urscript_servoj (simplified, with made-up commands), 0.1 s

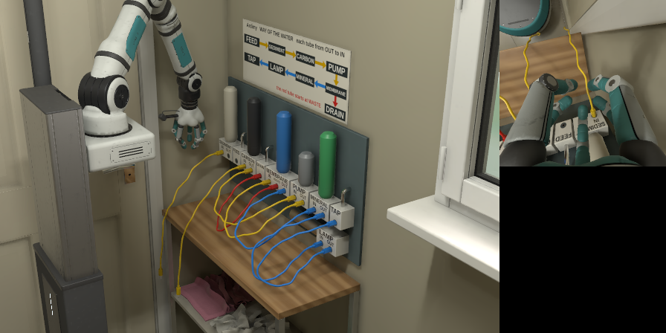R joints -33 37 113 22 22 -11, 474 312 1078, 5 20 -98, 91 39 13, 38, tips 0 -27 146, 25 -8 147, 16 22 146, -16 22 146, -25 -8 147. Torso joints 935. Base. Camera -578 -1834 1956, 48 79 -38, 85 -52 -1
servoj([-0.5765, 0.6521, 1.9792, 0.3858, 0.3779, -0.1915])
rq_move(194)
set_thumb([0.000, -0.027, 0.146])
set_index([0.025, -0.008, 0.147])
set_middle([0.016, 0.022, 0.146])
set_ring([-0.016, 0.022, 0.146])
set_little([-0.025, -0.008, 0.147])
set_torso([0.935])
set_base([0.000, 0.000, 0.0000])

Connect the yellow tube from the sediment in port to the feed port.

servoj([-0.5660, 0.7854, 1.8033, 0.3434, 0.5674, -0.4249])
set_thumb([0.000, -0.026, 0.146])
set_middle([0.016, 0.021, 0.146])
set_ring([-0.016, 0.022, 0.147])
set_little([-0.026, -0.009, 0.146])
set_base([0.000, 0.000, -0.0001])
